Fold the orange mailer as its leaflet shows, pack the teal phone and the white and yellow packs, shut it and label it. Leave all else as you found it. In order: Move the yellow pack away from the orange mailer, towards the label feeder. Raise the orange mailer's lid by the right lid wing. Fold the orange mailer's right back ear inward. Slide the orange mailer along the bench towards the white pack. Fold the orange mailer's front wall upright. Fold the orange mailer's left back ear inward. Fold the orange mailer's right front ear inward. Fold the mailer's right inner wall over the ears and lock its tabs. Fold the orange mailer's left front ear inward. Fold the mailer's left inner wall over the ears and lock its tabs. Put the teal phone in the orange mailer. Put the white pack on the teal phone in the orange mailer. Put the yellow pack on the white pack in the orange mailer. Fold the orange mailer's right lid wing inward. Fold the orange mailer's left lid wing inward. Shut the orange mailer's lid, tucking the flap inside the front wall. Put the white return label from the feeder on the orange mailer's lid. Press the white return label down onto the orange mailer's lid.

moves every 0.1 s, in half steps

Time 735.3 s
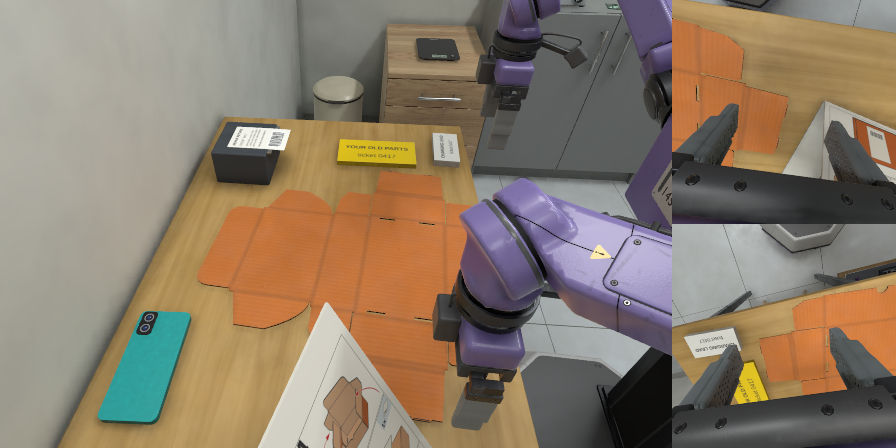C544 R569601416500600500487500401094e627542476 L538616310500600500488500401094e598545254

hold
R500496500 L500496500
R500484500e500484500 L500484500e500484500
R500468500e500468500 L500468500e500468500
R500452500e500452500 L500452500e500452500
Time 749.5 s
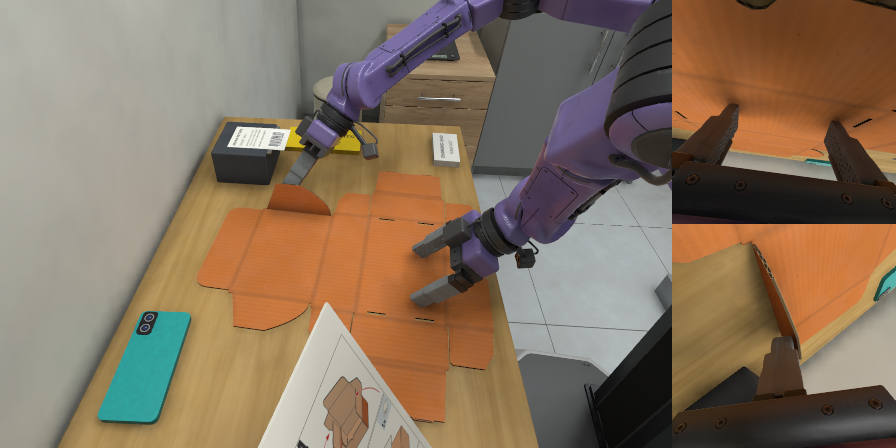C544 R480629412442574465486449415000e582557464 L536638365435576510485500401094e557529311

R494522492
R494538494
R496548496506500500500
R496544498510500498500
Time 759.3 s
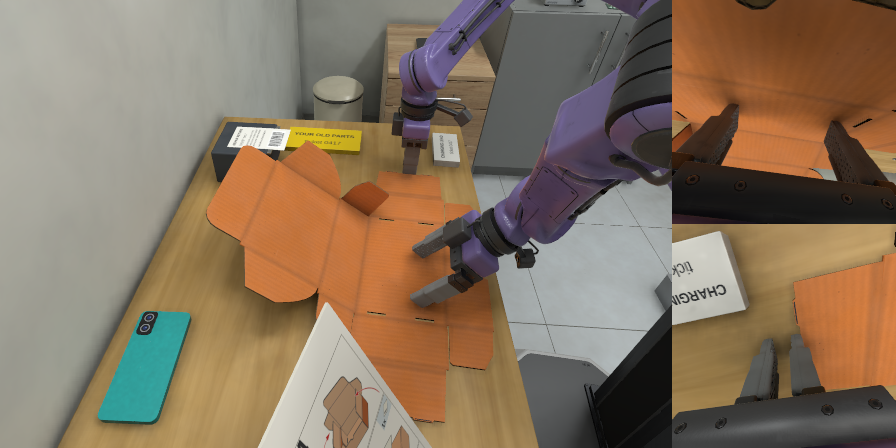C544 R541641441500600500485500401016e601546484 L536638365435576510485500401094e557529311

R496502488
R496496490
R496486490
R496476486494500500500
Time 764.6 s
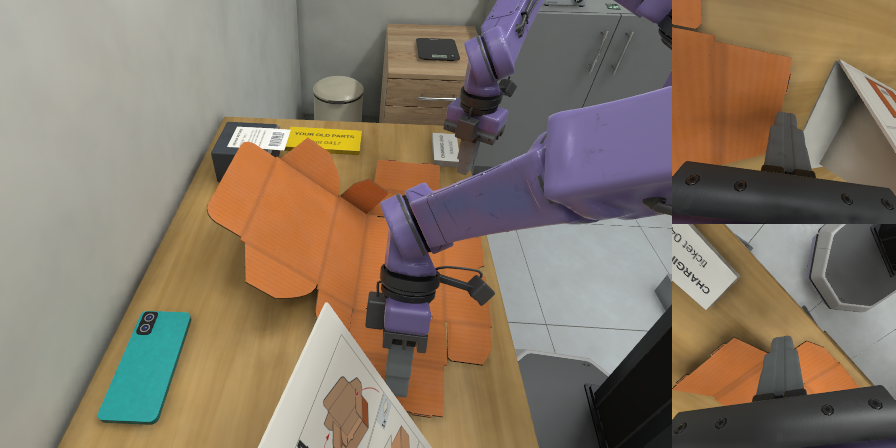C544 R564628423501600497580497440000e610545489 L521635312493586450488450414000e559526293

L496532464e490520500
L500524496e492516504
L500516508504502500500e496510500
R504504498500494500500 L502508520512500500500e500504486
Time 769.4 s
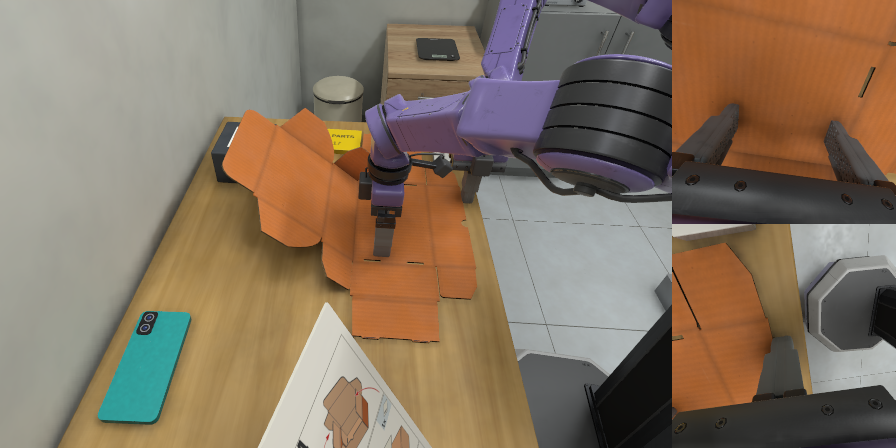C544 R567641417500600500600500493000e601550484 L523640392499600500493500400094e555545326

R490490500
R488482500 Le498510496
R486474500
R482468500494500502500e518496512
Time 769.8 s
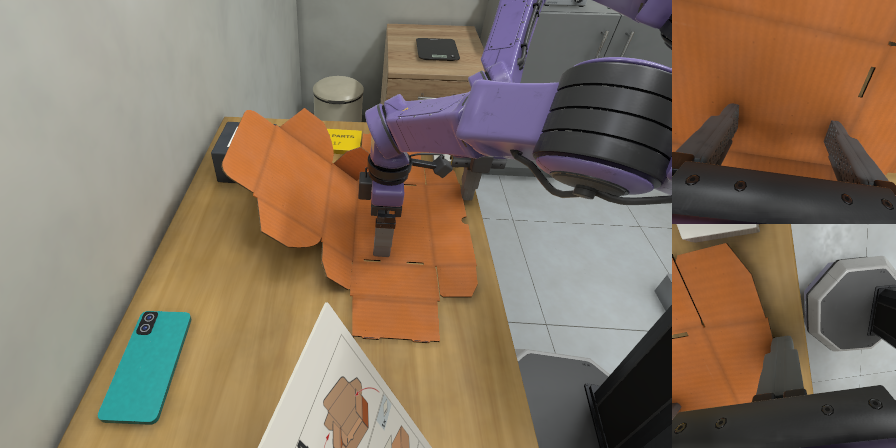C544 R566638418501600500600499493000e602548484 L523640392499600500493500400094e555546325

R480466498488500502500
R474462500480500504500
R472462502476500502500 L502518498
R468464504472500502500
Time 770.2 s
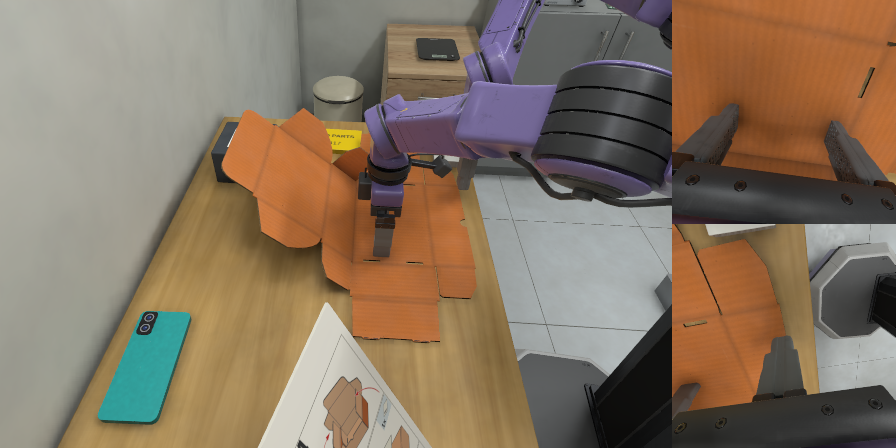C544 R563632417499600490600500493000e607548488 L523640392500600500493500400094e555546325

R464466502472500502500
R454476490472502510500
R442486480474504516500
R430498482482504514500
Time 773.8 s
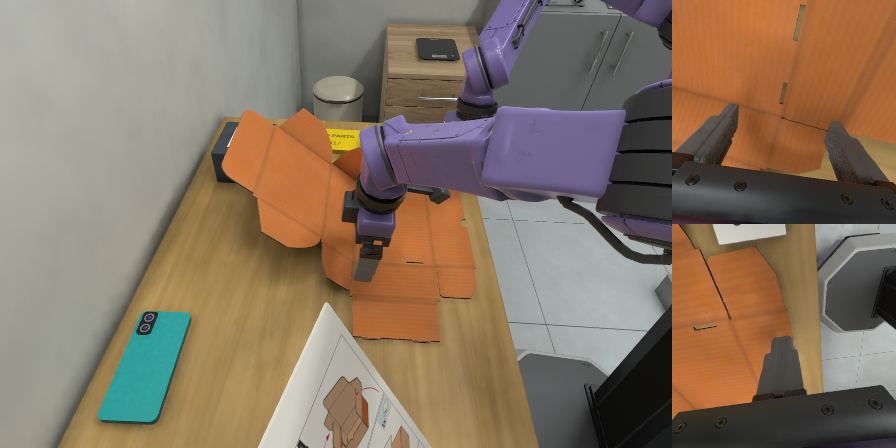C544 R563633419497599489600503493000e610550490 L515632375490599514495514401094e554537302

R538534488524498492500 L548526596476504484500
R518538494e468512482 L546528588478502486500e508546614
R504534500 L532534562486502490500e508544576
R498526500500500500500 L516534530e504532540
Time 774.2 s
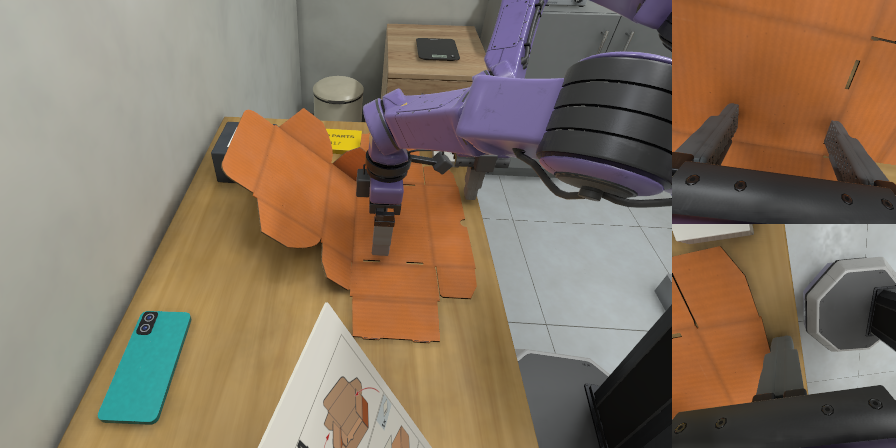C544 R568640418500600500600500494000e603550486 L523637391500600500494500400094e555544323

R496514500 L502530506e500522510
R496506498 L500524498e500512502
R488504498 L500518498e500508500
R482504500 Le500508500
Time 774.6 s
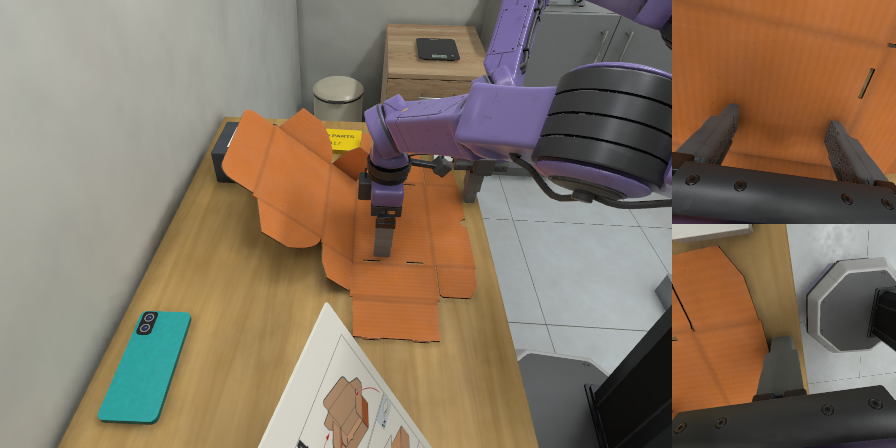C544 R568641418500600500600500494000e602551485 L523640392500600500494500400094e555546325

R480504500 L500516498
hold
hold
hold
R492502498
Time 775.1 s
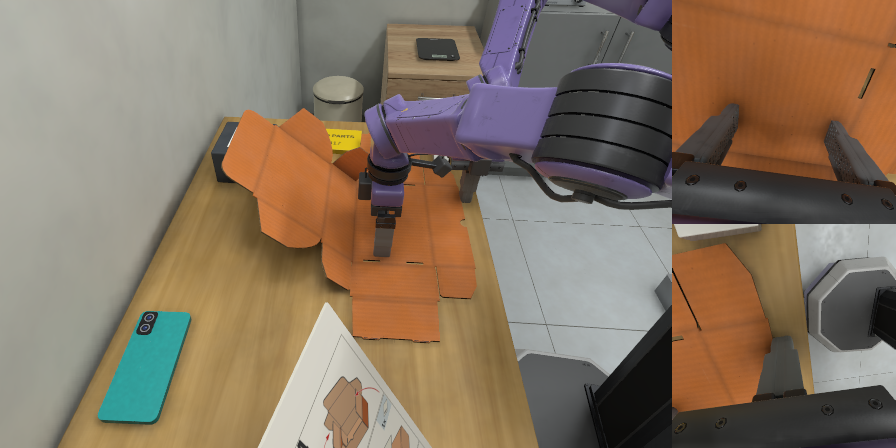C544 R566641418500600500600500494000e602551485 L523640392500600500494500400094e555546325

R490498498
R490494498
R488490498
R488482498
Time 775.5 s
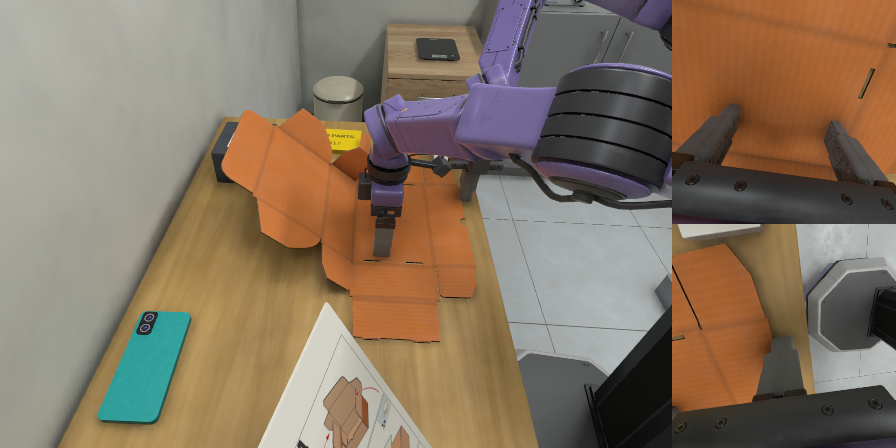C544 R566640418501600500600499494000e602550484 L523640392500600500494500400094e555546325

R486476498
R482470500494500502500
R478466500488500504500
R472462500480500504500
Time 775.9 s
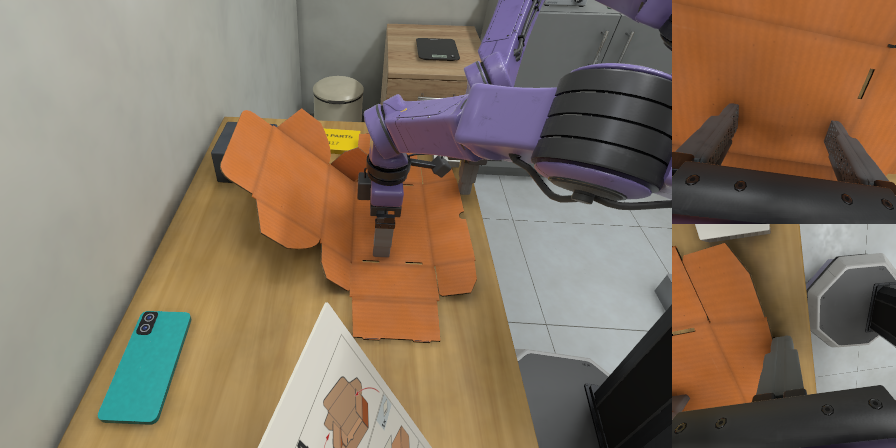C544 R564635418501600496600499494000e604549486 L523640392500600500495500400094e555546325

R468460500474500504500
R460460500472500504500
R460466500472500504500
R454474490472502510500
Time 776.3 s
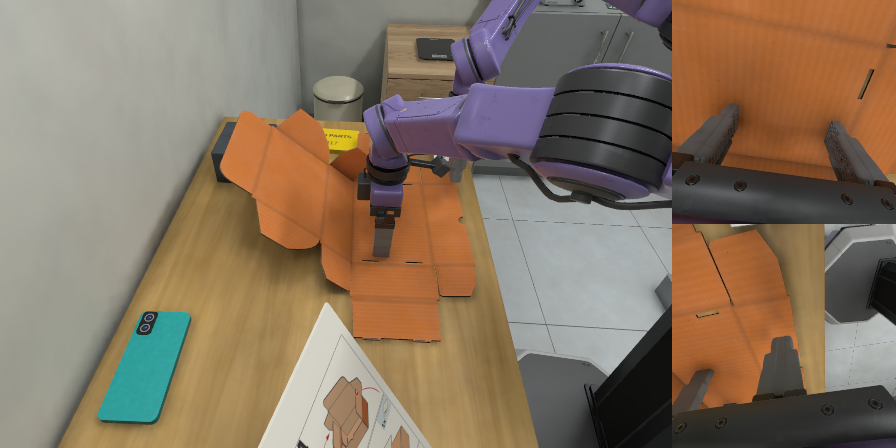C544 R558628418498598480600500494000e610549489 L523640392500600500495500400094e555546325

R444484480474504516500
R432496482482504514500e486516494
R424504492e468512484
R428516500
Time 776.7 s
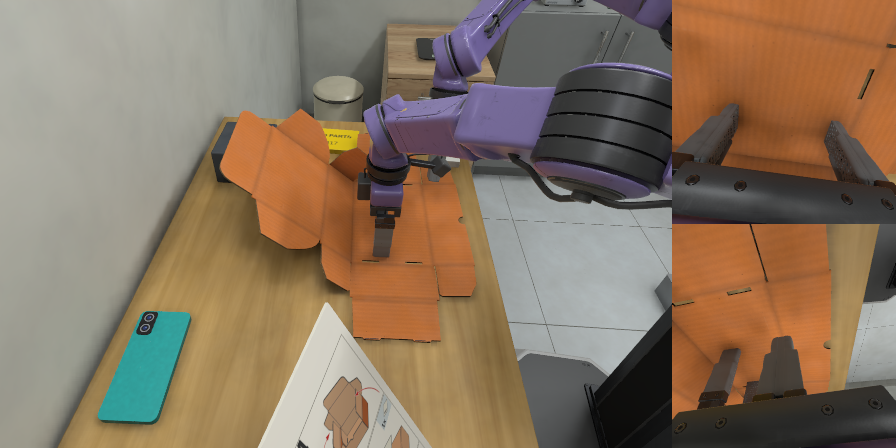C544 R546627415491595470599507492000e609551489 L523640392500600500495500400094e555546325

R438526502
R454530502
R470528502
R484518502500500500500
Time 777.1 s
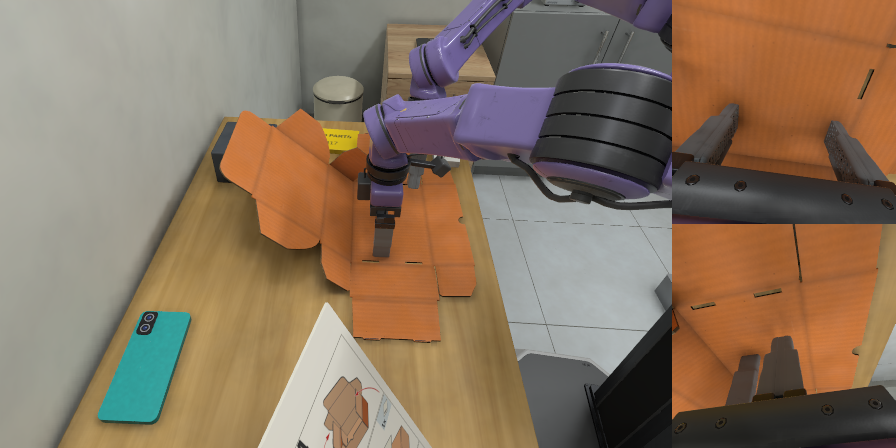C544 R539632416491595470599507492000e603553485 L523640392500600500495500400094e555546325

hold
hold
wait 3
R496502500
hold
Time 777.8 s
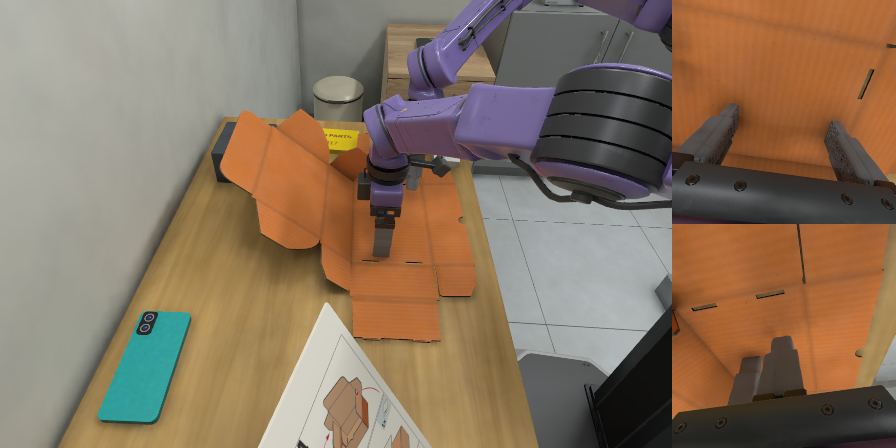C544 R538633416491595470599507492000e602553485 L523640392500600500495500400094e555546325

R496502500
hold
hold
R538506506510498496500
R580508508522498494500e520486512
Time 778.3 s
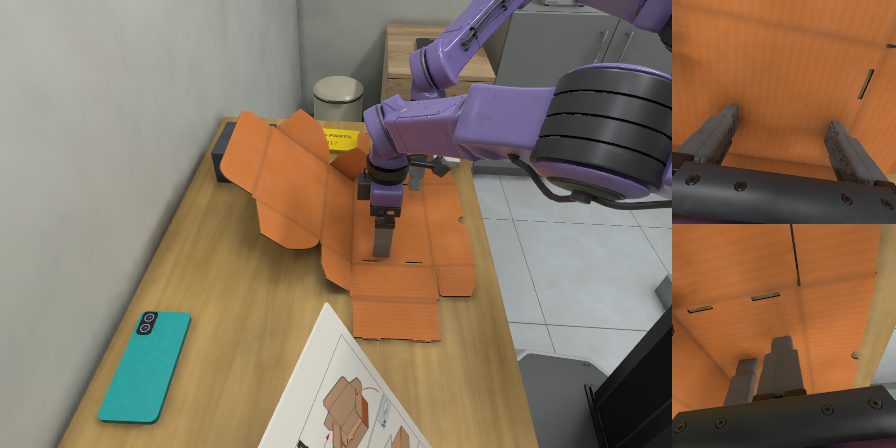C544 R541633416492596473600506493000e602553485 L523640392500600500495500400094e555546325

R610510510530498492500e524482514
R614510510532496492500e520482512
R606524510534496490500
R590536510534496490500
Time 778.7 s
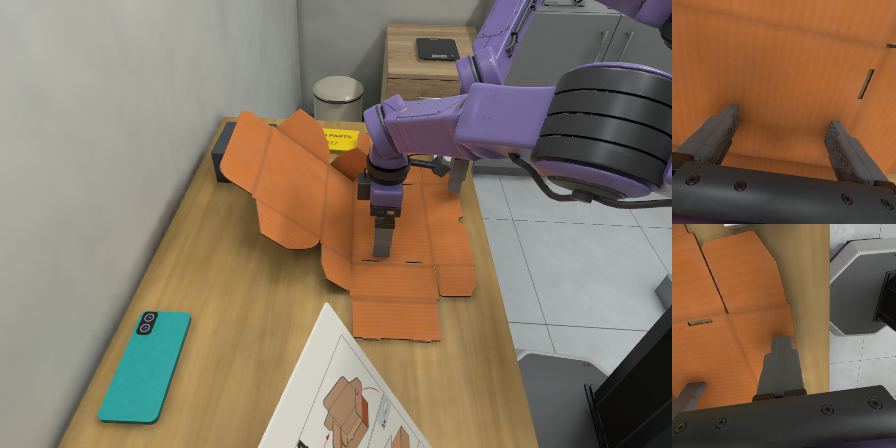C544 R562636418497600492600502495000e606550487 L523640392500600500495500400094e555546325

R556532506524498492500
R526518504
R506506502
hold
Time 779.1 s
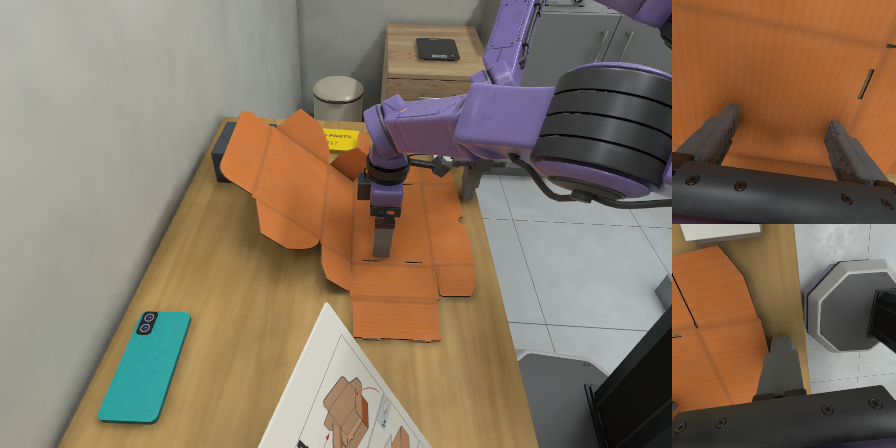C544 R567639418500600500600500496000e603549485 L523640392500600500495500400094e555546325

hold
R496508500 L502518498
R492514498 L502520498
R486514500
R480508500
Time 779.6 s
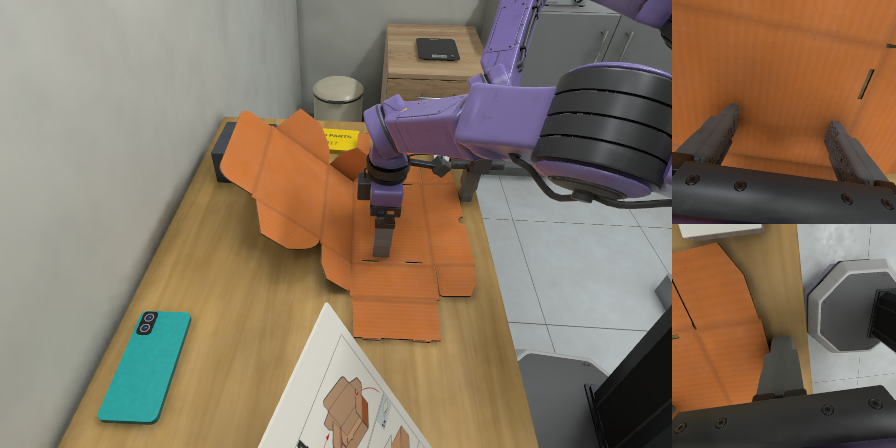C544 R566641418500600500600500496000e602549485 L523640392500600500495500400094e555546325

R480502502
R486498500
R484492500500500506500
R480484500500500512500
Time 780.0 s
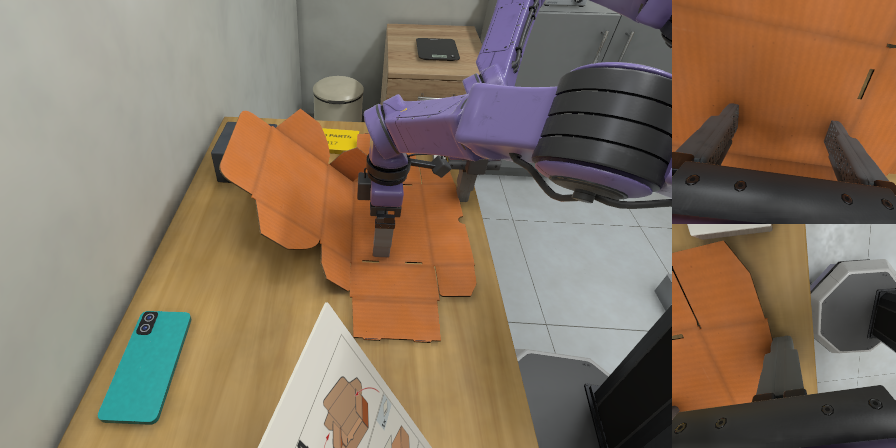C544 R565640418500600500600500496000e601549484 L523640392500600500495500400094e555546325

R476476500496500518500
R472472500492500518500e530502520
R468468498484502514500
R496502500500500500500 L496504500500500500500
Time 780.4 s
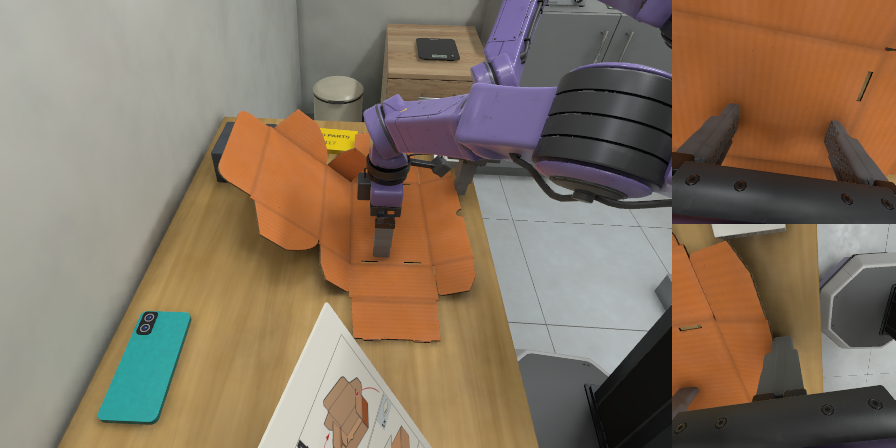C544 R562636418492600496600508496000e606549487 L523640392500600500495500400094e555546325

hold
hold
hold
hold
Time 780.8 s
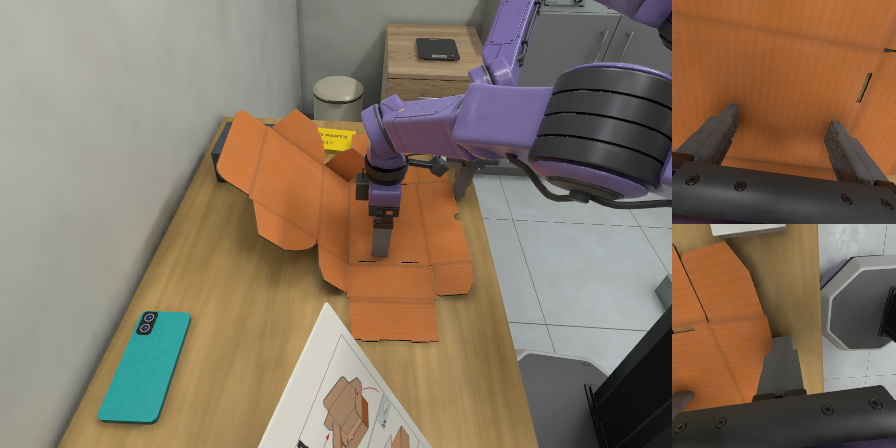C544 R562637418493600499600507496000e604549486 L522640392500600500495500400094e555546325

hold
R506504500 L500510500
R512510500 L500516500
R510516502502498500500
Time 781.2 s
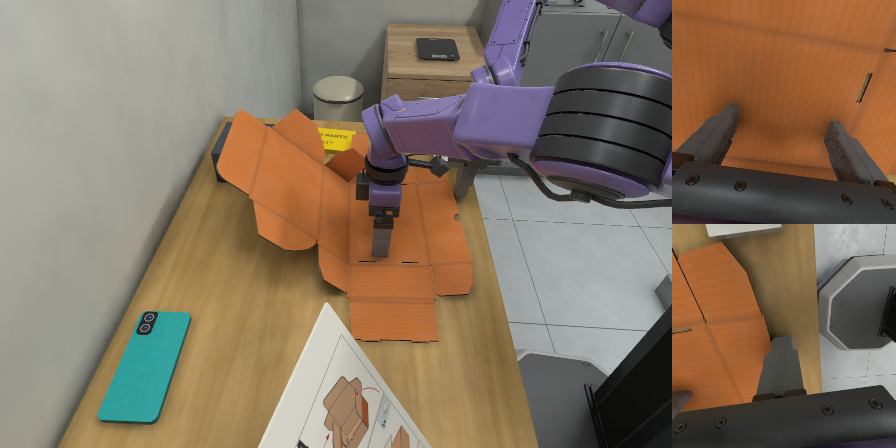C544 R564638418493600498600507496000e604549486 L522640392500600500495500400094e555546325

R500520504
R488516504502498500500
R482508504502498500500
R482498502502498504500
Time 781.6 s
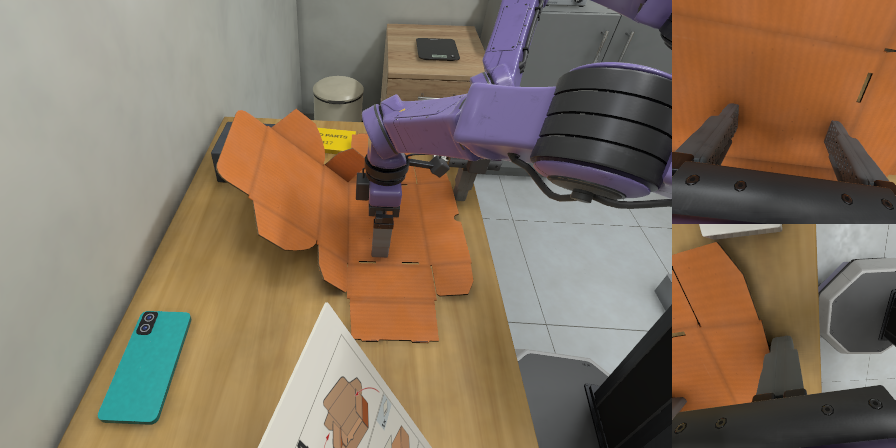C544 R563640419493600500600507498000e603549485 L522640392500600500495500400094e555546325

R484490502500500508500
R484480500496500510500
R478472500492500510500
R472464500484500508500
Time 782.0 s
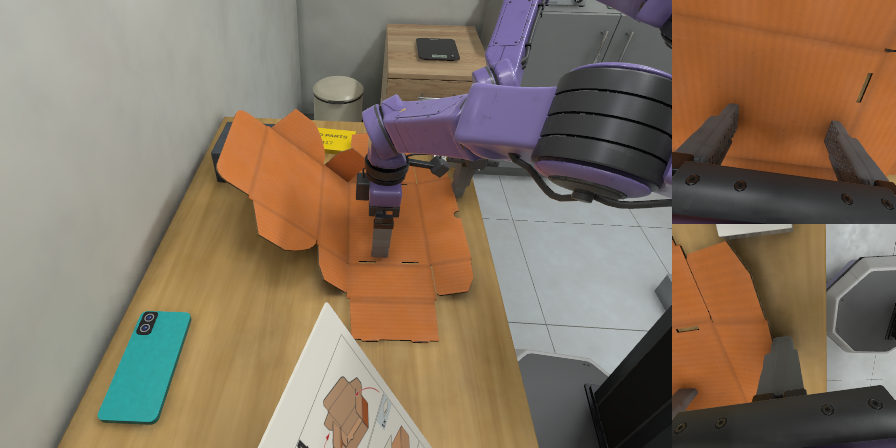C544 R561638419488599498599511498000e605549486 L522640392499600500495500400094e555546325

R464462498476500504500
R458460496470500500500
R452464494468500494500
R442466488468500492500
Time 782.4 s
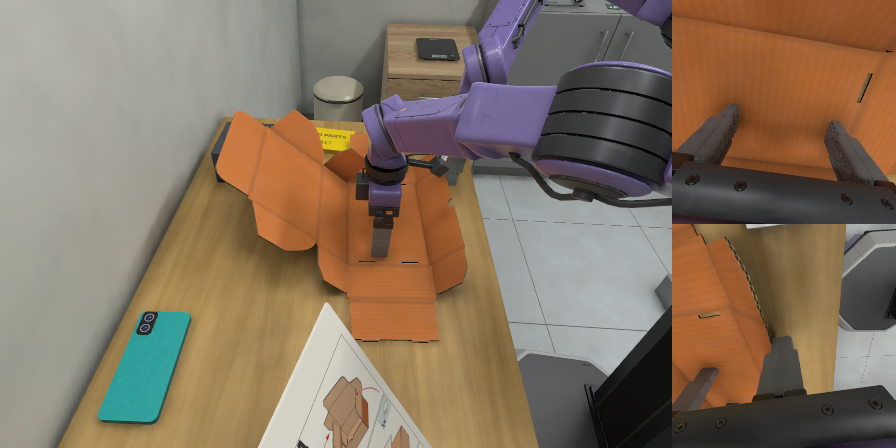C544 R556630418489598482599511496000e611549490 L522640392499600500495500400094e555546325

R434474480470500492500
R426488482480500496500e468510484
R422502490e456514476
R428518496
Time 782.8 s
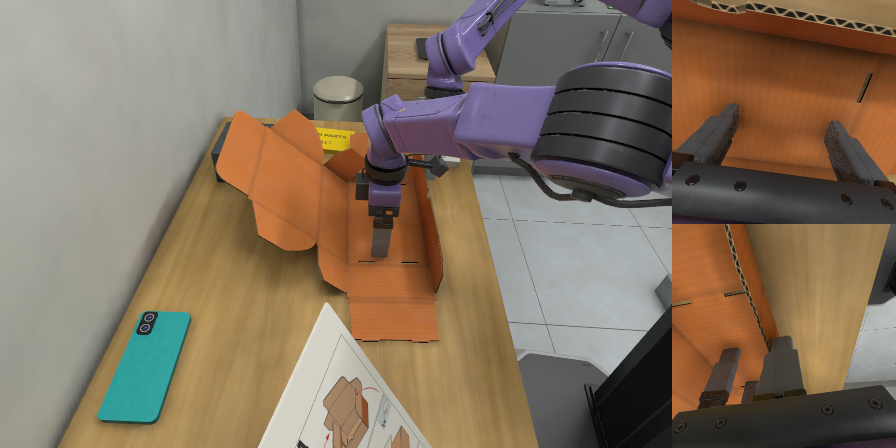C544 R545627416493595469600506496000e606550488 L522640392499600500495500400094e555546325

R436530500
R452534500
R468532500
R482522500
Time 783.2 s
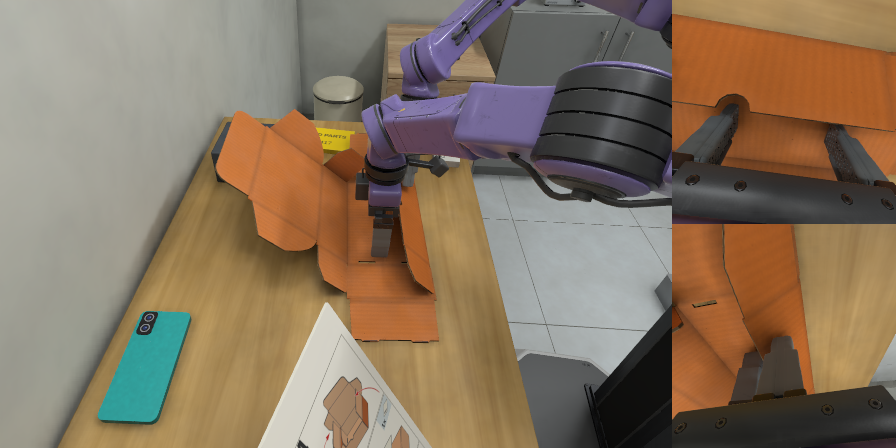C544 R536631416492595469600507496000e600552484 L522640392499600500495500400094e555546325

hold
hold
hold
hold
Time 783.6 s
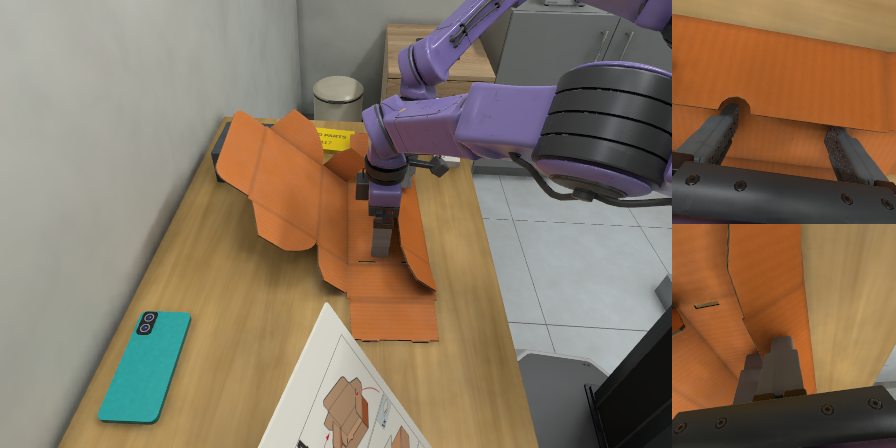C544 R535632416492595469600507496000e600552483 L522640392499600500495500400094e555546325

hold
hold
hold
hold
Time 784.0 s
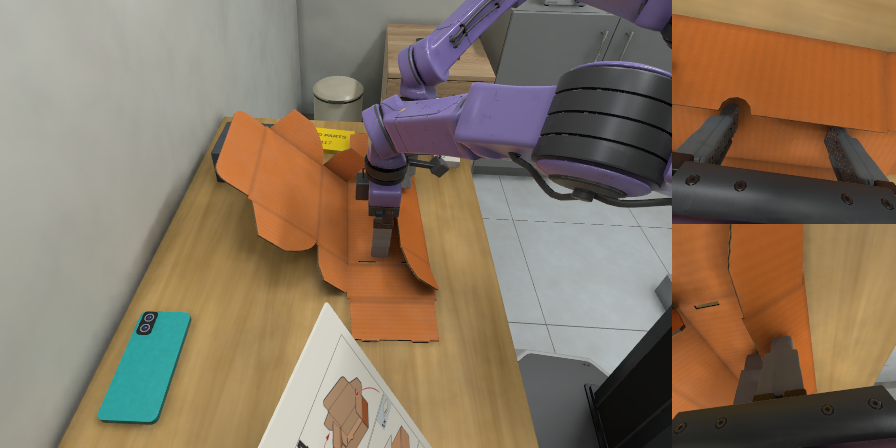C544 R535632416492595469600507496000e600552483 L522640392499600500495500400094e555546325

hold
hold
L498490500
L492466494500502498460
